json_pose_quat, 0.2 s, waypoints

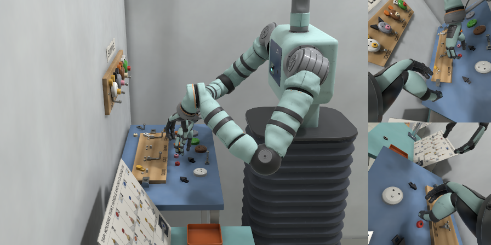R 397 2 919, 2 4 -100, 59 81 4, 31, tips 13 18 104, 20 61 105, 5 61 105. L 422 152 1032, 2 3 -100, -70 72 1, 43, tips 13 -11 105, 20 -67 105, 5 -67 105. Base. Camera 410 1533 1639, -1 -93 -37, -100 1 -1
{"right": {"position": [0.397, 0.002, 0.919], "rotation": [0.003, 0.310, 0.950, 0.022], "gripper": 0.031, "thumb": [0.013, 0.018, 0.104], "index": [0.020, 0.061, 0.105], "middle": [0.005, 0.061, 0.105]}, "left": {"position": [0.422, 0.152, 1.032], "rotation": [0.015, -0.376, 0.926, 0.011], "gripper": 0.043, "thumb": [0.013, -0.011, 0.105], "index": [0.020, -0.067, 0.105], "middle": [0.005, -0.067, 0.105]}, "base": [0.000, 0.000, 0.000]}

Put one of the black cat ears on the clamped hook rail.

{"right": {"position": [0.395, -0.043, 0.930], "rotation": [0.001, 0.364, 0.931, 0.004], "gripper": 0.030, "thumb": [0.013, 0.017, 0.104], "index": [0.020, 0.060, 0.105]}, "left": {"position": [0.417, 0.139, 1.003], "rotation": [0.023, -0.188, 0.982, 0.009], "gripper": 0.038, "thumb": [0.013, -0.014, 0.105], "index": [0.020, -0.064, 0.105], "middle": [0.005, -0.063, 0.105]}}
